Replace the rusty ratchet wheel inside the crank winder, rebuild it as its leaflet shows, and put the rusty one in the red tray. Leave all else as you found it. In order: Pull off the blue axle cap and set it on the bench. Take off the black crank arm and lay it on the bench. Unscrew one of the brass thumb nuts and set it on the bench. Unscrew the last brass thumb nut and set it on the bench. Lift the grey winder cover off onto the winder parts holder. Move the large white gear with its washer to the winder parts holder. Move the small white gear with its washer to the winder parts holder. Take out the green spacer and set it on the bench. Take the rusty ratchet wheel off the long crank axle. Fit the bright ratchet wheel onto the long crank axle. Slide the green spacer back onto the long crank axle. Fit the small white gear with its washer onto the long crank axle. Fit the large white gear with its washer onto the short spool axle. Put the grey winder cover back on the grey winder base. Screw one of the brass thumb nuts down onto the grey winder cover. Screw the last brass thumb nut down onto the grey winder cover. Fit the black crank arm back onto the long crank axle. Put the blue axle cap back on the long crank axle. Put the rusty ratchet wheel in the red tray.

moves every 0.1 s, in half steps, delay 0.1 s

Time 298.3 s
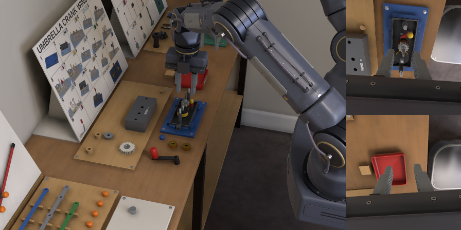C537 R532730649500600500597500475038e595628630 L513736591500600500597500475032e539642525

L501540498
L501530498
L501520498
L501510498
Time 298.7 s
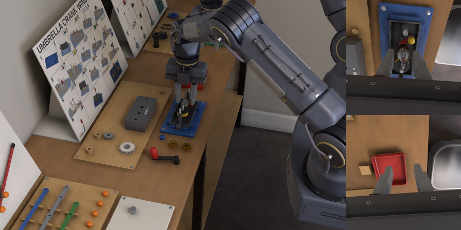C537 R532730649500600500597500475038e595628630 L513744591500600500597500475032e538646527

hold
hold
L501498498501500503478
hold
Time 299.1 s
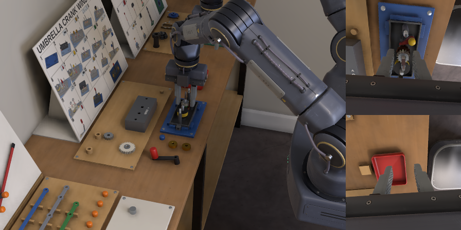C537 R532730649500600500597500475038e595628630 L513745591500600500597500475032e537647528

L502498496500500500500
hold
hold
hold
